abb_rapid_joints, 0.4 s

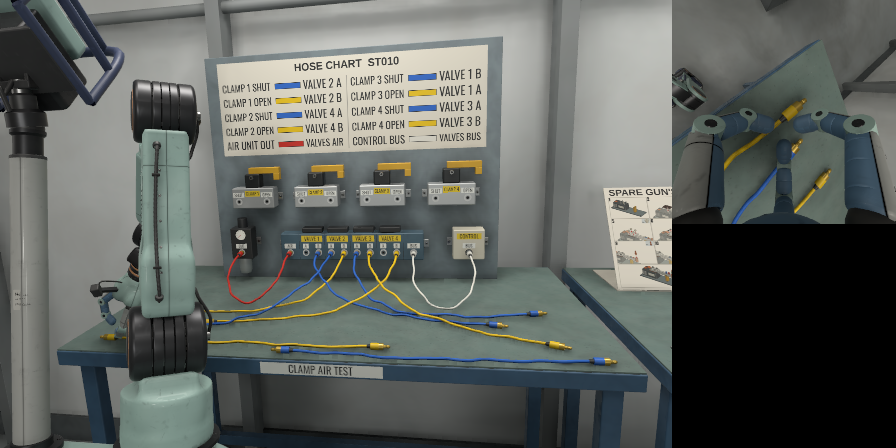R joints -33 -5 139 46 26 -37, 229 278 33, 2 50 -87, 87 41 26, 25, tips 0 -20 133, 18 10 132, -18 10 132. Torso joints 151. Base. Camera -706 -402 463, 97 16 -19, 15 -99 -4
MoveAbsJ [-33.2,-4.9,139.1,45.6,26.1,-36.9], vmax, fine, tool0;
g_MoveTo 24.6;
Set_thumb [0.0,-20.3,132.6];
Set_index [17.6,9.9,132.5];
Set_middle [-17.6,10.2,132.4];
Set_torso [151.0];
Set_base [0.0,0.0,0.0];

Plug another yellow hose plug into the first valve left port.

MoveAbsJ [-33.2,-4.7,139.2,46.3,25.8,-37.5], vmax, fine, tool0;
g_MoveTo 25.0;
Set_thumb [0.0,-21.1,132.4];
Set_index [17.8,9.9,132.4];
Set_middle [-17.7,10.3,132.4];
Set_base [0.1,0.0,0.0];
